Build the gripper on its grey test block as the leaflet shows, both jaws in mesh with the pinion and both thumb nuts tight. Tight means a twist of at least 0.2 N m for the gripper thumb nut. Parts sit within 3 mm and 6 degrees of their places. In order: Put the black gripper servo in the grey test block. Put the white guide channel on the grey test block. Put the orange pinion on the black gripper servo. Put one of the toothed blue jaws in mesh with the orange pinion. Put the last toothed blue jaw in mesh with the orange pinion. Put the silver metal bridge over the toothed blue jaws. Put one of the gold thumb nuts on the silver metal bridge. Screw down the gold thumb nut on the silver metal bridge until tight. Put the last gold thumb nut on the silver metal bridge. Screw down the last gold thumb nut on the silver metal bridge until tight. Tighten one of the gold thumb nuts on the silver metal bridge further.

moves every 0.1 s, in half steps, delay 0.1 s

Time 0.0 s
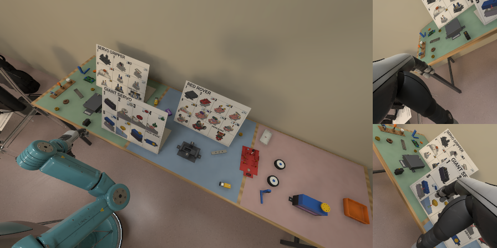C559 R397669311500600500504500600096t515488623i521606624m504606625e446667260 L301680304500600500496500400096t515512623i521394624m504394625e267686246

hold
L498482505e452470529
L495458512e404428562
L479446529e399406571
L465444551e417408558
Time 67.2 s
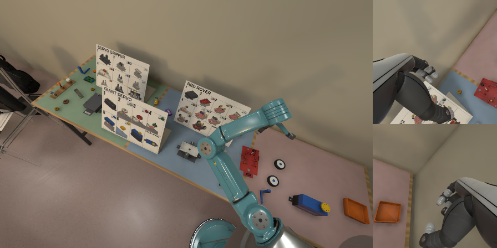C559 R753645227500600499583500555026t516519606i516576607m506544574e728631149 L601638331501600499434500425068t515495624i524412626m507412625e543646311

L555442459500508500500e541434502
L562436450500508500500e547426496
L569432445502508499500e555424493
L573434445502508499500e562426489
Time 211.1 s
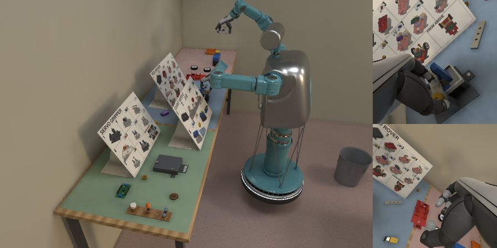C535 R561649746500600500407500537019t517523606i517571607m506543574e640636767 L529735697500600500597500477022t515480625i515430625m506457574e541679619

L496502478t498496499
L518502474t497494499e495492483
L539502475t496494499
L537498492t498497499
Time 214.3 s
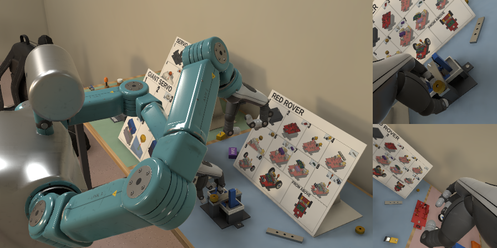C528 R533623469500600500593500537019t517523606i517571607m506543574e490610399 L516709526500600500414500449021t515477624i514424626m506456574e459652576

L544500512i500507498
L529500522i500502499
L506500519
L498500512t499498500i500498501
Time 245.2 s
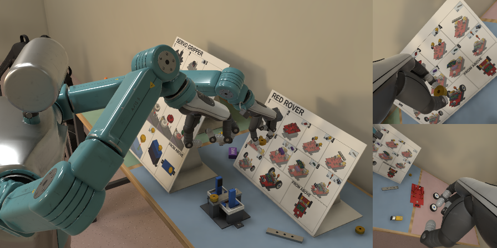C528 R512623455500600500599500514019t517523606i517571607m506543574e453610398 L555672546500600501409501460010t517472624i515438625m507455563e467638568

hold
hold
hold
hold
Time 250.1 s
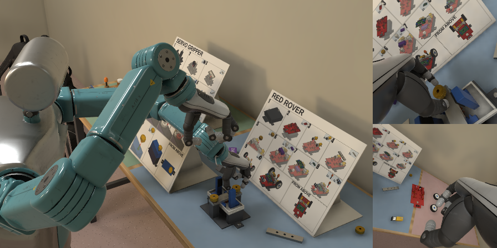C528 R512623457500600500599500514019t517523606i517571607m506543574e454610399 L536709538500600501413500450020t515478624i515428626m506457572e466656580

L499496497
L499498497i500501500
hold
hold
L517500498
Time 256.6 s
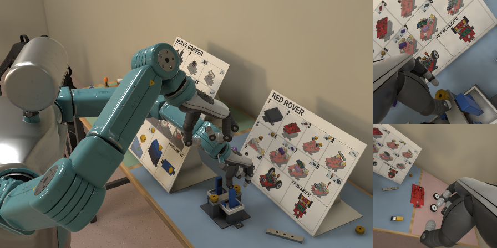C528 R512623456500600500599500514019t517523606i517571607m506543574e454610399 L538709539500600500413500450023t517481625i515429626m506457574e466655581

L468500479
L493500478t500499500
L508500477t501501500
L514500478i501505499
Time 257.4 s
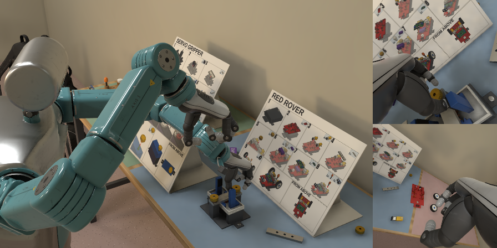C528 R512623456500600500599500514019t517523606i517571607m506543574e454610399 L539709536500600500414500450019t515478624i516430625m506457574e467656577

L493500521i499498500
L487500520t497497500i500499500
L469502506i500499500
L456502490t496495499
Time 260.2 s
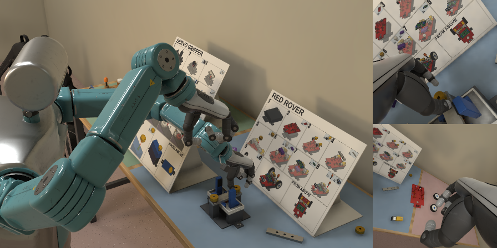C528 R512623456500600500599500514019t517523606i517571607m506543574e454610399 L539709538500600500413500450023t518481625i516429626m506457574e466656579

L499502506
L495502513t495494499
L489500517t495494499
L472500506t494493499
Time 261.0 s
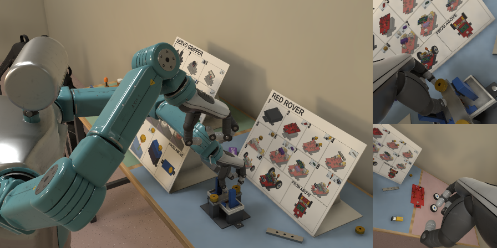C528 R512623457500600500599500514019t517523606i517571607m506543574e454610399 L532709537501600500414501450018t512474624i515426626m506457574e465656583

L513500480t502503500i500505499e506492476
L531500494i501507499
L544500512i501507499
L530502520i500503500
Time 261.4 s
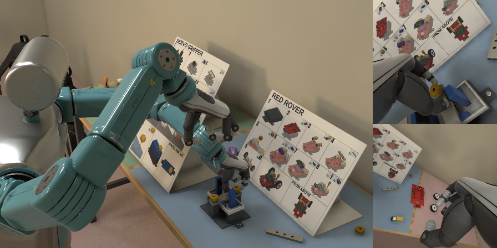C528 R512623456500600500599500514019t517523606i517571607m506543574e454610399 L537709535500600500414500450020t515478624i515428625m506457574e467655577

L505500521i499500500
L493500521t500498500i500499500
L487500520t498497500i500499500
L469502506t497495500
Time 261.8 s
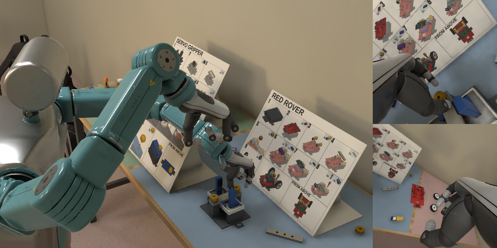C528 R512623456500600500599500514019t517523606i517571607m506543574e454610399 L538709538500600500413500450023t518481625i515429625m506457574e466656581

L456500490
L470500480
L495500479t500500499
L508502477t500501500
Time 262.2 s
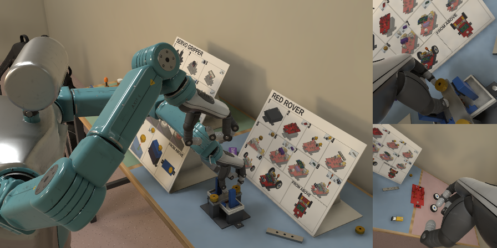C528 R512623457500600500599500514019t517523606i517571607m506543574e454610399 L532709538501600500414500450020t515477625i515426626m506457574e465656583

L512500477i501505500
L529500493i501507499
L544500512e504494480
L531500523i500503500
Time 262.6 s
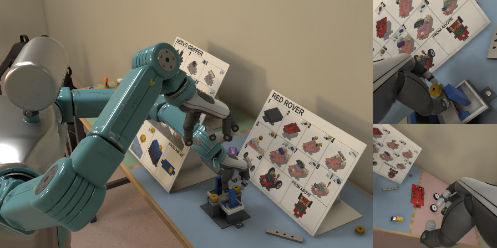C528 R512623457500600500599500514019t517523606i517571607m506543574e454610399 L536709535500600500414500450020t515478625i515427626m506457574e467656578

L505500521i500499500
L493500521
L487500520t498497499
L469500506t497496499
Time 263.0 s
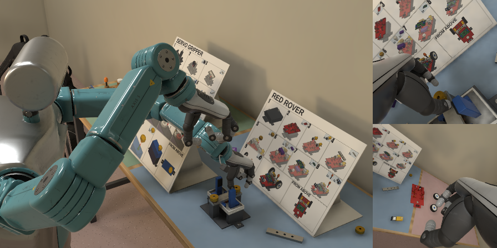C528 R512623456500600500599500514019t517523606i517571607m506543574e454610399 L538709538500600500413500450023t518481625i516429625m506457574e466656581

L456502490t497495499
L470500480
L495500479t500499500
L508500477t501501500i500503500
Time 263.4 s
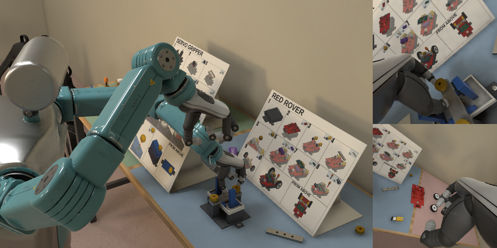C528 R512623457500600500599500514019t517523606i517571607m506543574e454610399 L532709538501600500414500450020t515477624i515426625m506457574e465656583

L512500477
L529500493i501507500
L544500512
L531500523
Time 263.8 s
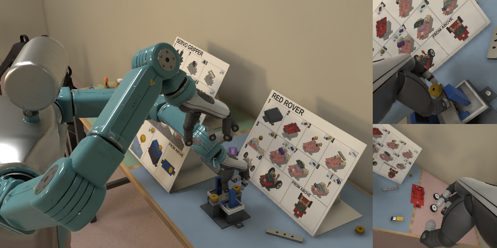C528 R512623457500600500599500514019t517523606i517571607m506543574e454610399 L536709534500600500414500450021t515478624i515427626m506457574e466656578

L505502521i499500500e499494515
L493500521i500499500
L487500520t497497500
L469502506t496496500i500499500
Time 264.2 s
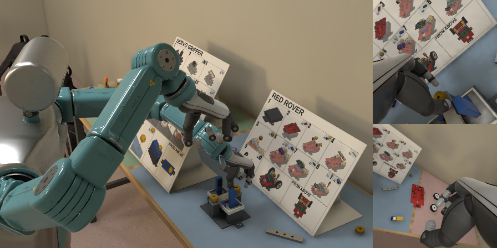C528 R512623456500600500599500514019t517523606i517571607m506543574e454610399 L538709538500600500413500450023t518481625i515429626m506457574e466655581

L456502490t495495500
L470500480t498498500
L495498479t500500499
L508500477t501501500
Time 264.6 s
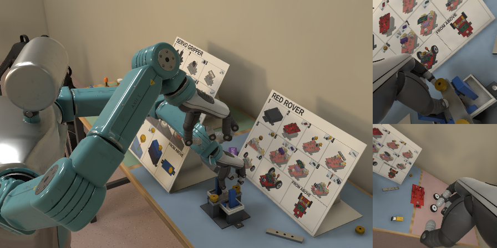C528 R512623457500600500599500514019t517523606i517571607m506543574e454610399 L532709538501600500414500450020t514477625i515426626m506457574e465656583

L512500477i501505499
L529500493i501507499
L544500512i501508499
L532500521i500503500
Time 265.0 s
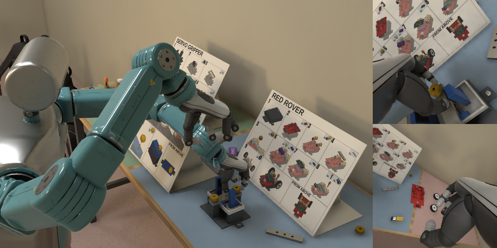C528 R512623457500600500599500514019t517523606i517571607m506543574e454610399 L536709535500600500414500450021t515478624i515427625m506457574e467656578

L506500519i500499500
L497500514
Lt499497499
Lt497496499
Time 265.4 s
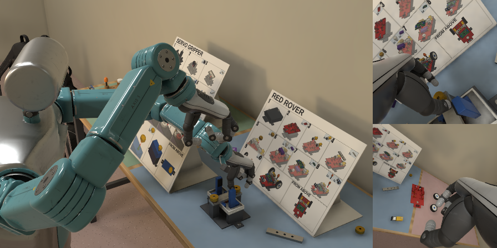C528 R512623456500600500599500514019t517523606i517571607m506543574e454610399 L539709538500600500413500450023t517481625i515429625m506457574e467656579

Lt497495499
L499500506t496494499
L496500512t496493499
L489500517t495493499e497492519
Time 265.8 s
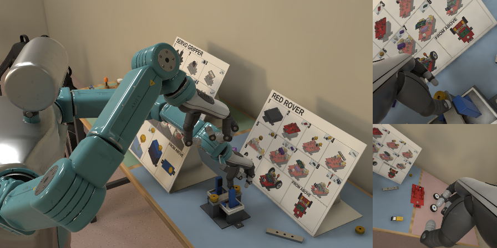C528 R512623456500600500599500514019t517523606i517571607m506543574e454610399 L539709538500600500413500450023t517481625i515429625m506457574e466656580

L471500507t495492499
L457500491
L470502480t500498499
L493500478t502503500
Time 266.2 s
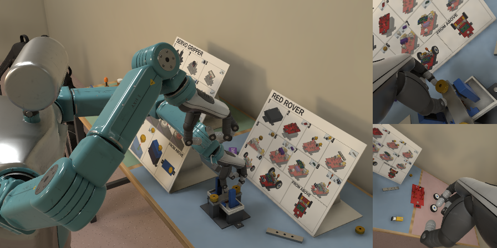C528 R512623457500600500599500514019t517523606i517571607m506543574e454610399 L532709538501600500414500450016t512474624i515428625m506457574e465656583

L508500477
L514500478t502503501i501505500
L531500494i501507500
L544500512
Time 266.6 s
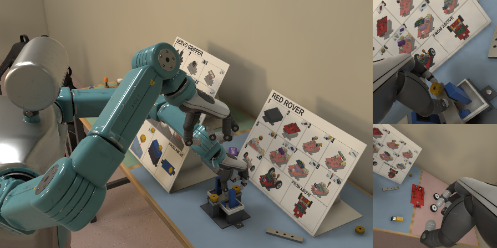C528 R512623457500600500599500514019t517523606i517571607m506543574e454610399 L535709534500600500414500450021t515477624i515425626m506457574e466656580

L529500522i500503500
L505500521i500499500
L493500521
L487502520
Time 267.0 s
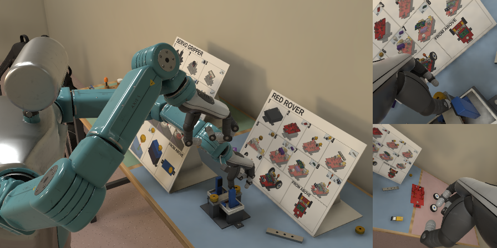C528 R512623456500600500599500514019t517523606i517571607m506543574e454610399 L539709538500600500413500450023t518481625i516429626m506457574e466656579

L469502506t496496499e496494525
L456502490t496495499e496492520
L470500480
L495498479t500499500
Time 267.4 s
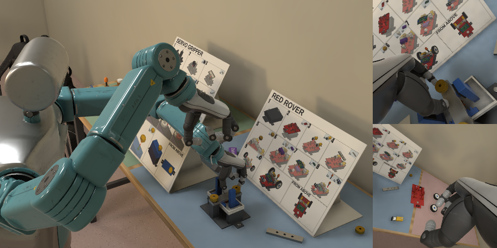C528 R512623457500600500599500514019t517523606i517571607m506543574e454610399 L532709538501600500414500450020t514477624i515427626m506457574e465655583

L508500477t501501500
L512500477i500505499
L529500493i501507499
L544500512
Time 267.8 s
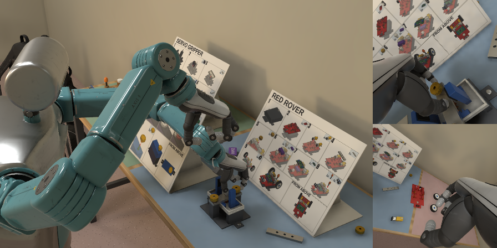C528 R512623457500600500599500514019t517523606i517571607m506543574e454610399 L535709534500600500414500450021t515478624i515425626m506457574e466655580

L532500521i500503500
L505500521i499500500
L493500521
L487500520t498497500i500499500
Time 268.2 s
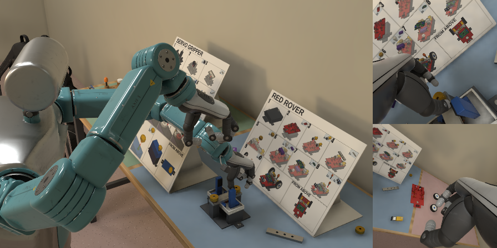C528 R512623456500600500599500514019t517523606i517571607m506543574e454610399 L539709538500600500413500450023t518481624i515429625m506457574e466656579

L469502506t496496500
L456502490t496495500
L470500480
L495498479t501500500
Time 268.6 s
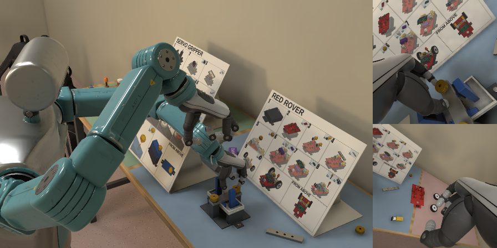C528 R512623457500600500599500514019t517523606i517571607m506543574e454610399 L532709538501600500414500450020t514477624i515427625m506457574e465656583

L508500477t501501500e506492476
L511500479i501505500
L529500493i501507500
L544500512i501508499
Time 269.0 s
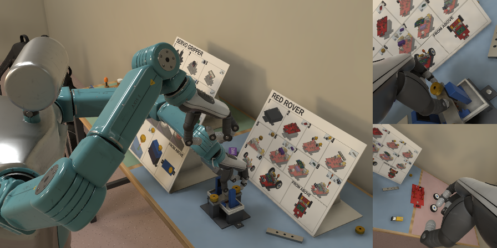C528 R512623457500600500599500514019t517523606i517571607m506543574e454610399 L535709534500600500414500450022t515478625i515425626m506457574e466655580

L532500521i500503499
L507500522i500499500
L493500521
L487500520t498497499
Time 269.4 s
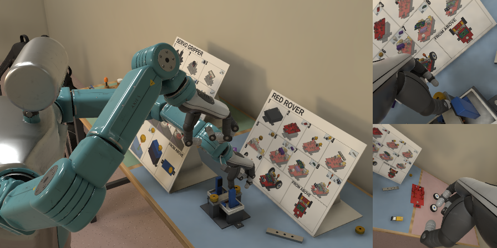C528 R512623456500600500599500514019t517523606i517571607m506543574e454610399 L539709538500600500413500450022t518481625i516430625m506457574e467656578

L469500506t496495499
L456500490
L468500479
L493500478t501500500
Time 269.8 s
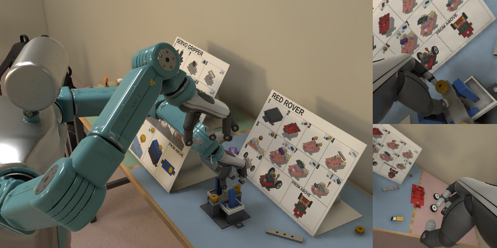C528 R512623457500600500599500514019t517523606i517571607m506543574e454610399 L532709538501600500414500450020t514477624i515427626m506457574e465656583

L508502477t501501500
L514502478i501506499
L531502494i501507499
L544500512i501508499e504494480
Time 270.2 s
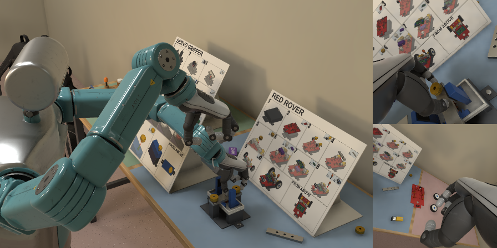C528 R512623457500600500599500514019t517523606i517571607m506543574e454610399 L535709534500600500414500450021t515477624i515425626m506457574e466656580

L529500522i500503500
L505500521i499500500
L497500514i499498500
hold
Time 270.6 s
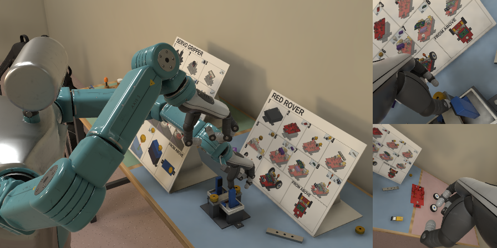C528 R512623456500600500599500514019t517523606i517571607m506543574e454610399 L539709538500600500413500450022t518481624i515430625m506457574e466656579

Lt496496500i500499500
hold
L499500506t495495500
L495500513t495494499
